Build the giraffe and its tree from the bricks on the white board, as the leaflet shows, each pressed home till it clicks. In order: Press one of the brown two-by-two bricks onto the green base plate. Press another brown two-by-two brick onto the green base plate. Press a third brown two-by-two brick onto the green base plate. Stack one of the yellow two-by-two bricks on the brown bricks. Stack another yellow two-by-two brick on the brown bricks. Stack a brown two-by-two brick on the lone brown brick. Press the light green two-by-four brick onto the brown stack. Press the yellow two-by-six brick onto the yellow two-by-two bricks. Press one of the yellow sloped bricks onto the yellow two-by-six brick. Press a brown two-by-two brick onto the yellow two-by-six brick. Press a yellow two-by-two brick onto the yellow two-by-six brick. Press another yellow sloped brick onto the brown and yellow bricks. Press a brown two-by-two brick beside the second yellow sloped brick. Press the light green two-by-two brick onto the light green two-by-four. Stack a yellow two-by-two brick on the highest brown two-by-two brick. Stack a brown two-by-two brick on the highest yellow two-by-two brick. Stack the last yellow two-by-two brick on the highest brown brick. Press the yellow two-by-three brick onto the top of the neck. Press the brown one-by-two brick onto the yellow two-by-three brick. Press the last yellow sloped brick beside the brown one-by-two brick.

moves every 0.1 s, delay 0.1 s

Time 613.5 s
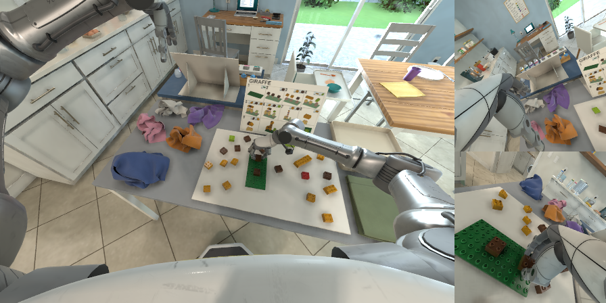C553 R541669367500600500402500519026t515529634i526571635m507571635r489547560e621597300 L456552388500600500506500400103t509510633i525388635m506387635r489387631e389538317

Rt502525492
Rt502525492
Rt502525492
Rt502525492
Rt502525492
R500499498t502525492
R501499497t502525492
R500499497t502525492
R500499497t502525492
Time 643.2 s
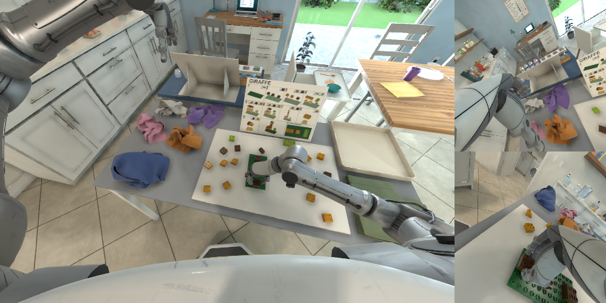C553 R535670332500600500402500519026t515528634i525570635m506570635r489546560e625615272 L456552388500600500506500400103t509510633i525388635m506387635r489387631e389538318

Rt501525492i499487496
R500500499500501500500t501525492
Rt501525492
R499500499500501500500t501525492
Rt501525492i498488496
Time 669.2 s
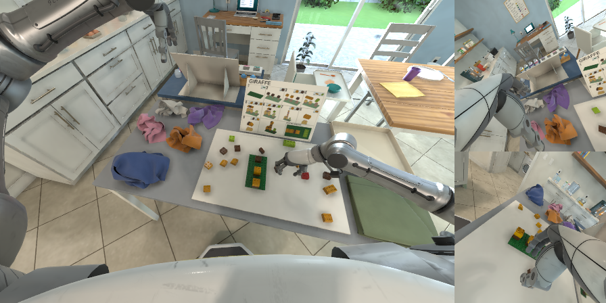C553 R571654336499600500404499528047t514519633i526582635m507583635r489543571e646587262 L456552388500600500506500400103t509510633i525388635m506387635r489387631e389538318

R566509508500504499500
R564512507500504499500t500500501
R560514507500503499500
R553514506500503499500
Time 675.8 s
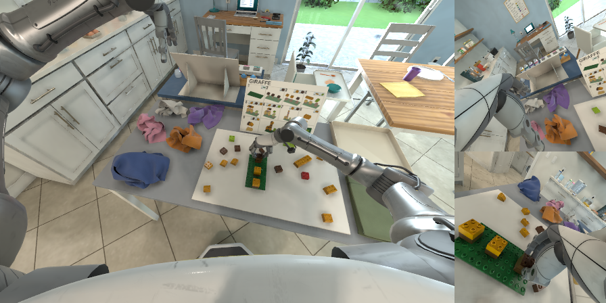C553 R542666367500600500402500521026t515530634i526572635m507572635r489547560e619605294 L456552388500600500506500400103t509510633i525388635m506387635r489387631e389538317

R500505499t501526491
R501506498t501527491
R501508498t501527491
R501508498t501528490
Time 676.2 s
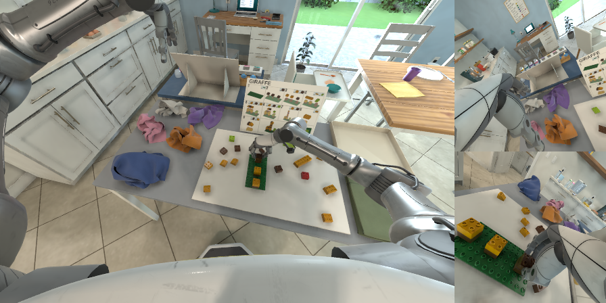C553 R542667367499600500402499521026t515530634i526572635m507572635r489547560e618606295 L456552388500600500506500400103t509510633i525388635m506387635r489387631e389538318

Rt501528490
Rt502528490i497485496m500487496
Rt502529489i497485495
Rt502529489m499487495
Rt500515496i499492498m499493498
R500504498t500500501i501500500m499500500
R500502499t500499500
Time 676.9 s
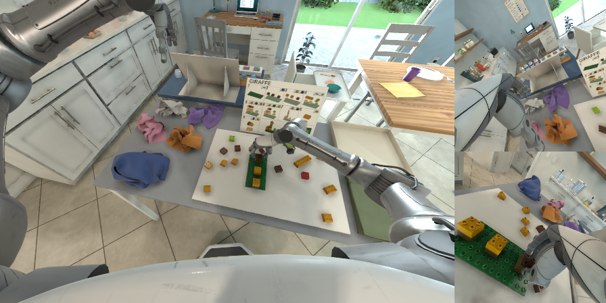C553 R542667367499600500402499521026t515530634i526572635m507572635r489547560e618606295 L456552388500600500506500400103t509510633i525388635m506387635r489387631e389538318

R500500499i500501500m500501500
R500497499t500500499i500501500
R500496499i500501500m501501500
R500492499t499496500i500505500m500505500
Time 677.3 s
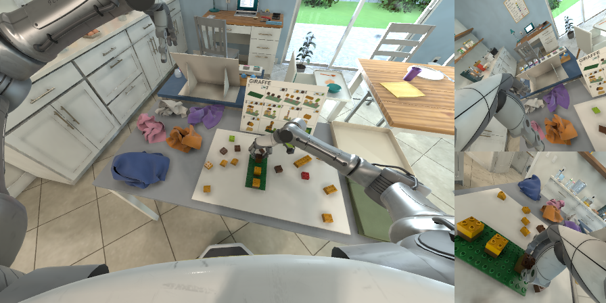C553 R542667367500600500402500521030t515527634i526574635m507574635r489547560e618606294 L456552388500600500506500400103t509510633i525388635m506387635r489387631e389538317

R501485500500501500500t499491500i500508500m500510500r500498505
R506481502500506500500m500508500
R513480507500513500500t499495500m500504500r500499506
R522483512500521500500i499501500r500499506
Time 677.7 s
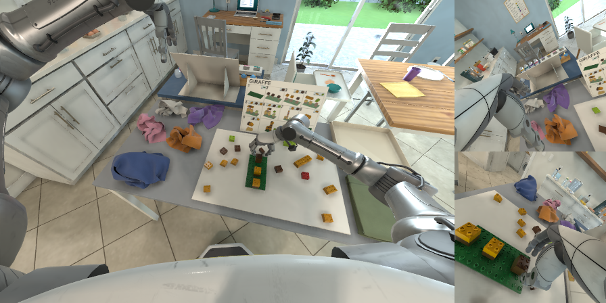C553 R544661368500600500404500527046t514520634i526581635m507583635r489545564e620604294 L456552388500600500506500400103t509510633i525388635m506387635r489387631e389538317

R528486516500528500500m500499500r500499505
R534491519500534500500t500501500r500498504
R537496521501536499500
R537501521501537499500
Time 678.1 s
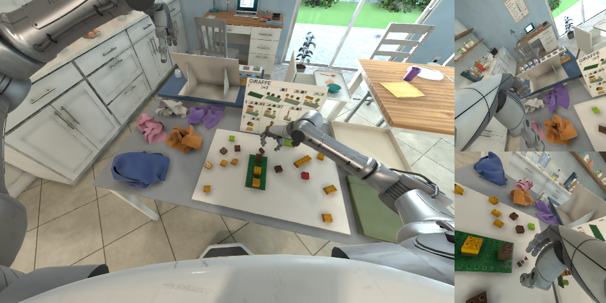C553 R557656376499600499424500565046t513519634i525582635m507582635r489544570e625604288 L456552388500600500506500400103t509510633i525388635m506387635r489387631e389538317

R537504521501538499500
R538507521500538499500
R537510521501537499500
R535512520501535499500
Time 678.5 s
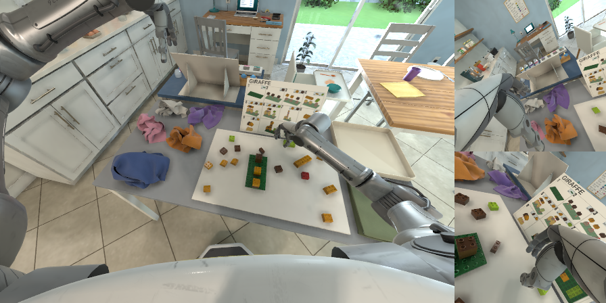C553 R573658385499600499470501595046t514520634i525582635m507582635r489543571e622611283 L456552388500600500506500400103t509510633i525388635m506387635r489387631e389538318

R532512518501532499500
R527511515500528498500
R521510512500522498500
R514510508501515499500
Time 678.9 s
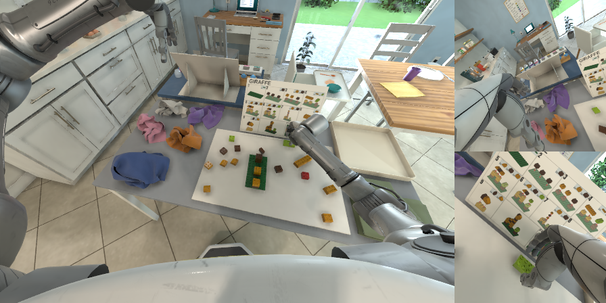C553 R586663393499600499514501599046t514520634i525582635m507582635r489543571e613619283 L456552388500600500506500400103t509510633i525388635m506387635r489387631e389538317

R508510504501509499500
R503509501
R500505500500501499500
R499502499
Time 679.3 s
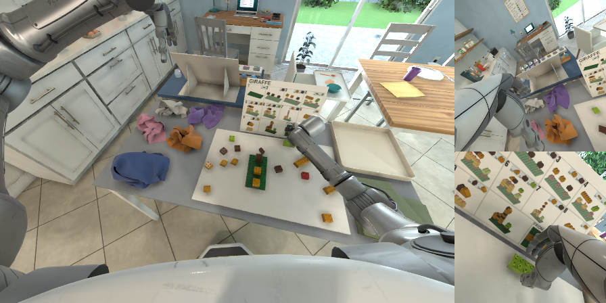C553 R590667395499600500525500597046t514520634i525582635m507582635r489543571e609621285 L456552388500600500506500400103t509510633i525388635m506387635r489387631e389538317

hold
hold
hold
R499506499t500503500i500497500m500497500
R499512499t501506500i500493500m500494500
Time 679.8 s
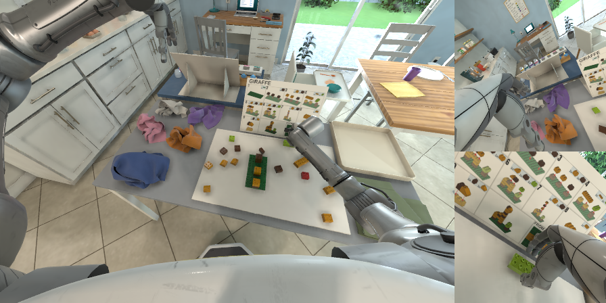C553 R590668395500600500525500597046t514520634i525582635m507582635r489543571e608621285 L456552388500600500506500400103t509510633i525388635m506387635r489387631e389538317

R499512499t501509500i500490500m500491500
R500507499t502510500i500490500m500489500
R500503499t500502500i500499500m500499500
Rt501512497i499495498m500496498r500501498
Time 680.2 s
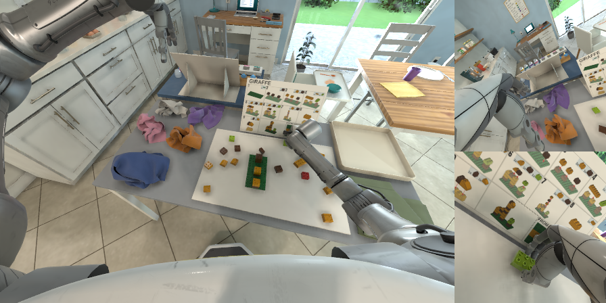C553 R590673395500600499525501597029t515527634i525573636m507573635r489543571e607622284 L456552388500600500506500400103t509510633i525388635m506387635r489387631e389538317

Rt502524492i499489496m499491495r500500497
Rt503530490i498485496m499486495r500500497
R499498499t502528490m499487495r500500497
R499496499t502528490i498484495m499486495r500500497
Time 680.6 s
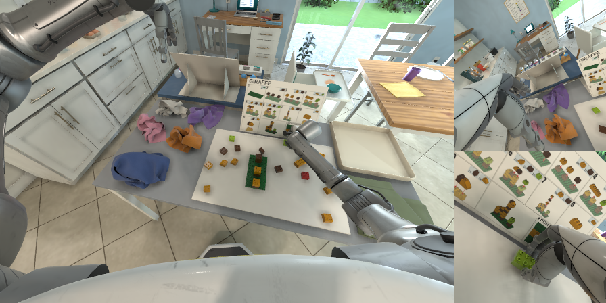C553 R590673395500600500525500597026t515530633i525572635m507572634r489543568e607622284 L456552388500600500506500400103t509510633i525388635m506387635r489387631e389538317

R498489498t502529490r500500497
R495482496t502528490r500501497
R485478490t502529490r500501497
R473477483500499500500t502529489r500501497
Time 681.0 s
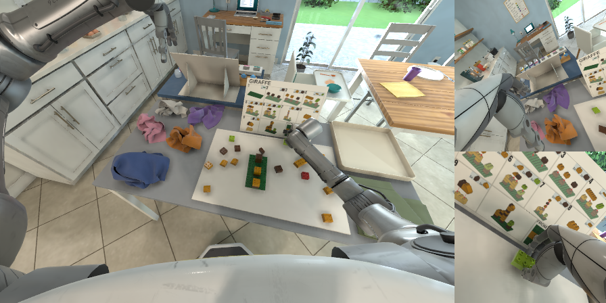C553 R588669394500600500525500597026t515530633i525572635m506572634r489544565e607622284 L456552388500600500506500400103t509510633i525388635m506387635r489387631e389538317

R460476476t502529489r500501497
R451475470500498500500t502529489
R444477467t502529489r500501499
R443482466499498500500t502529489r500501499e480511499
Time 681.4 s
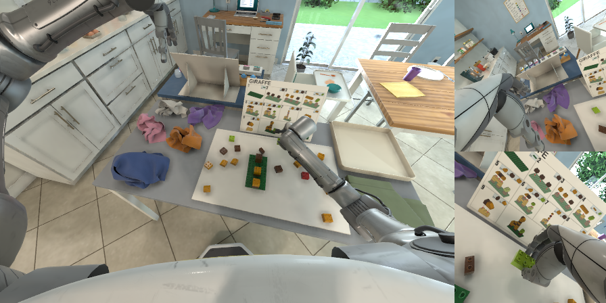C553 R573659385500600501524499597026t515530633i525572635m506572634r489545561e605626281 L456552388500600500506500400103t509510633i525388635m506387635r489387631e389538317

R445491467t502529489e478511499
R451499470499498500500t502529489
R460504475t501529489
R469507481499499500500t501529489
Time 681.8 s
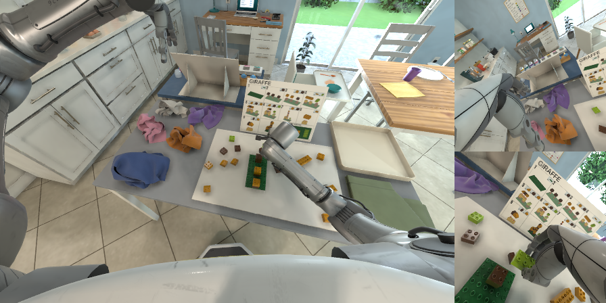C553 R551655372500600501521499598026t515530633i525572635m506572634r489546560e596631278 L456552388500600500506500400103t509510633i525388635m506387635r489387631e389538318

R481510488499499500500t501529489
R491512494t501529489
R498509498t501529489
R501504499t501529489
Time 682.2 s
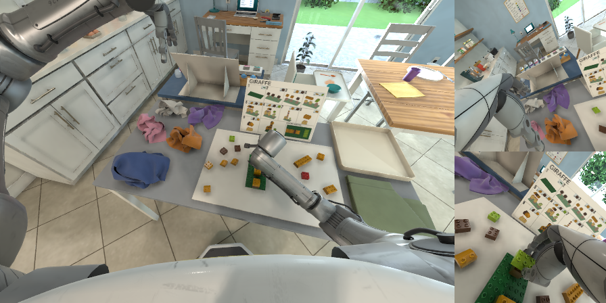C553 R542659367500600500520500598026t515530633i525572635m506572634r489546560e591634276 L456552388500600500506500400103t509510633i525388635m506387635r489387631e389538318

Rt501529489
Rt501529489
R500499500t501529489
Rt501529489
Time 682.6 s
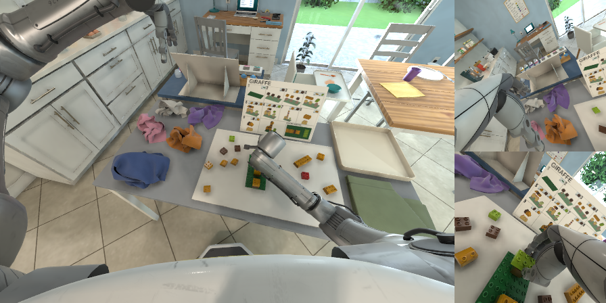C553 R542660367500600500520500598026t515530633i525572635m506572634r489546560e591634276 L456552388500600500506500400103t509510633i525388635m506387635r489387631e389538318

Rt500529489
Rt500529489
Rt500529489
R500499498t500529489
R500499498500499500500t500529489
R500500499t500529489
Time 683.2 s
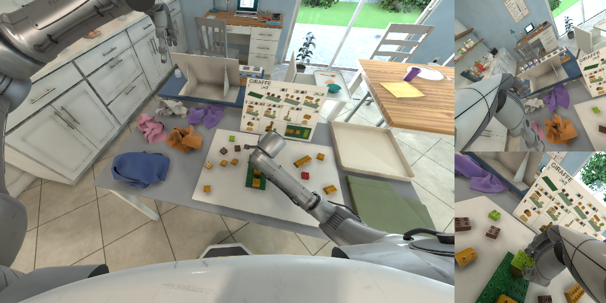C553 R542660367500600500520500598026t515530633i525572635m506572634r489546560e591634276 L456552388500600500506500400103t509510633i525388635m506387635r489387631e389538318

Rt500529489
R501502500t500529489
R502503500t500529489
R501504499t500529489
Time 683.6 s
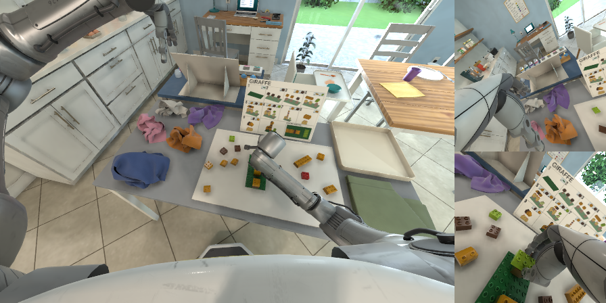C553 R542661367500600500519500598026t515530633i525572635m506572634r489546560e591634276 L456552388500600500506500400103t509510633i525388635m506387635r489387631e389538318

R501505498t500529489m500487495
R501507498t499529489
R501509498t499528490
Rt499528490
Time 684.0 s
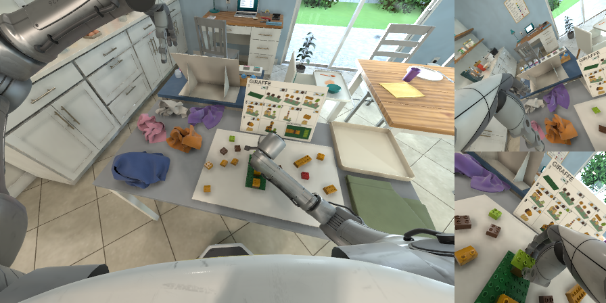C553 R542662367500600500519500598025t515530633i525572635m507572634r489546560e591635275 L456552388500600500506500400103t509510633i525388635m506387635r489387631e389538318

Rt499529490
Rt499528490
Rt499528490
Rt499522493i499488497m500490497
R500505498t499508498i500496499m500497499
R500503499t500499500i500501500m499500500
R500501499m500501500
R500499499t500499500i500501500
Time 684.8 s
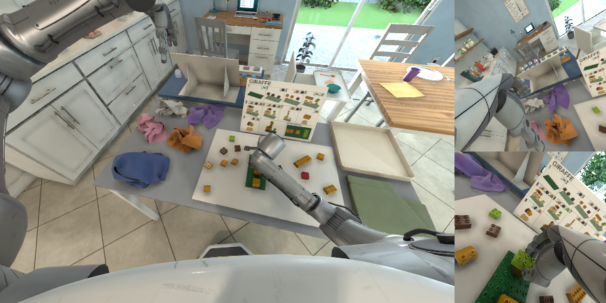C553 R542662367500600500519500598027t515529633i526573635m507573634r489546560e591635275 L456552389500600500506500400103t509510633i525388635m506387635r489387631e389538318

R500497499m500501500
R500495499t500498500i500503500m500503500
R502488499500499500500t499493500i500507500m500508500r500499503e505496506
R506482499500498500500t498491500i500508500r500498506e510494507
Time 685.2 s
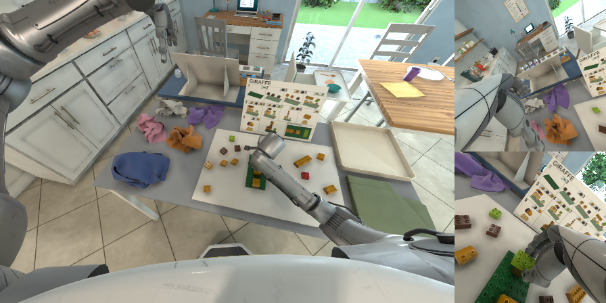C553 R542662367500600500519500598031t515527633i526574635m507575634r489546560e591635275 L456552388500600500506500400103t509510633i525388635m506387635r489387631e389538317

R518481498500494500500t499494501m500505501r500498508
R532483498500489500500r500498507
R547489498500484500500r500499505
R557496497500481501500r500500503
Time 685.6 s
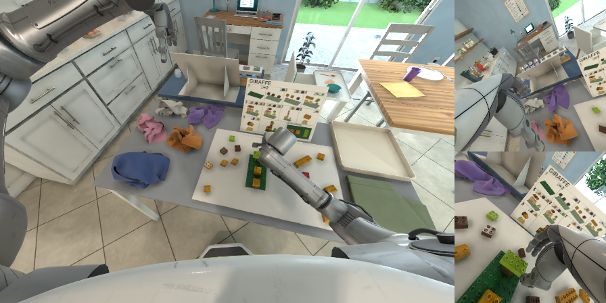C553 R548655367500600500513500599046t513519634i526582635m507582635r489544567e600631275 L456552388500600500506500400103t509510633i525388635m506387635r489387631e389538317

R565505496500478501500
R570511496500477500500r500500501
R568516497500478500500
R561518497500480501500
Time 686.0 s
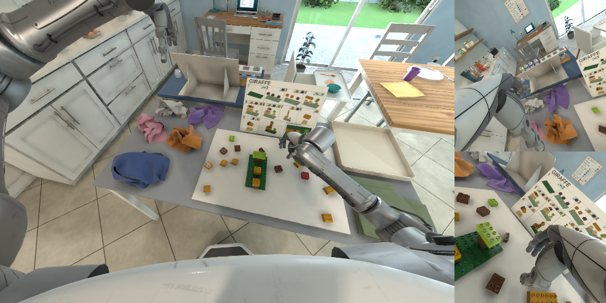C553 R575656366501600500479501598046t513519634i526582635m507582635r489544571e624617265 L456552388500600500506500400103t509510633i525388635m506387635r489387631e389538318

R549518498501484501500
R538516498501488501500
R524514498500492500500
R512512498500496500500
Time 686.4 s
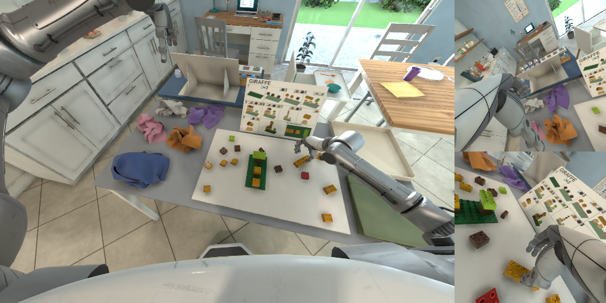C553 R597664365500600500455500589046t513519634i526582635m507582635r489543571e638603261 L456552388500600500506500400103t509510633i525388635m506387635r489387631e389538318

R504508499
R501503499
hold
hold
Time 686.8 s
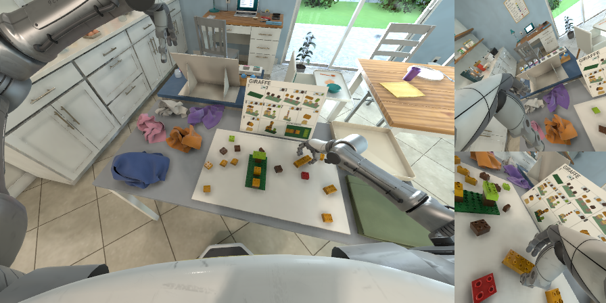C553 R600668365499600500452500588046t513519634i526582635m507582635r489543571e639602261 L456552388500600500506500400103t509510633i525388635m506387635r489387631e389538318

hold
R499506499t501504500i500497501m500496500
R499512499t501507500i500494501m500493500
R499512499t502510500i500491500m500490500
R499508499t502511500i500489500m500489500
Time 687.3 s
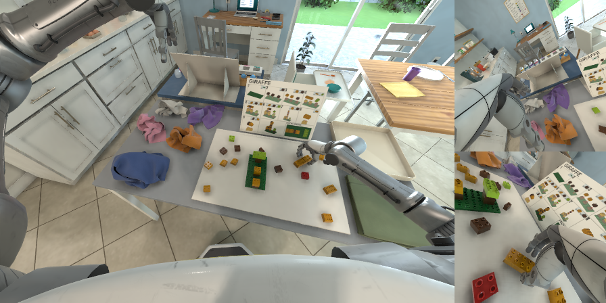C553 R600670365499600500452500588043t514521634i526581636m507580635r489543571e638603261 L456552388500600500506500400103t509510633i525388635m506387635r489387631e389538318

Rt501506500i500493500m500495500
Rt500499500i500497500m500500499
Rt501512497i499495498m499494497r500500499
Rt502524492i498489496m499487495r500500497
